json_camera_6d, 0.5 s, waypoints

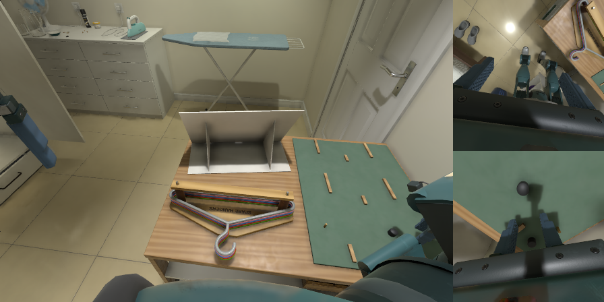R 551 234 586, 1 74 68, 59 -55 59, 38. L -294 25 257, 0 73 68, 91 -28 30, 110. Base. Head -24 43. Camera 639, 0 -73 -68
{"right": {"position": [0.551, 0.234, 0.586], "rotation": [-0.804, -0.398, 0.443, 0.595, -0.549, 0.587], "gripper": 0.038}, "left": {"position": [-0.294, 0.025, 0.257], "rotation": [-0.409, -0.624, 0.666, 0.913, -0.280, 0.298], "gripper": 0.110}, "base": [0.000, 0.000, 0.000], "head": [-0.420, 0.752]}

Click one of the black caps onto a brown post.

{"right": {"position": [0.520, 0.238, 0.625], "rotation": [-0.804, -0.397, 0.443, 0.595, -0.549, 0.587], "gripper": 0.038}, "left": {"position": [-0.294, 0.025, 0.257], "rotation": [-0.408, -0.625, 0.666, 0.913, -0.279, 0.298], "gripper": 0.110}, "base": [0.000, 0.000, 0.000], "head": [-0.418, 0.752]}
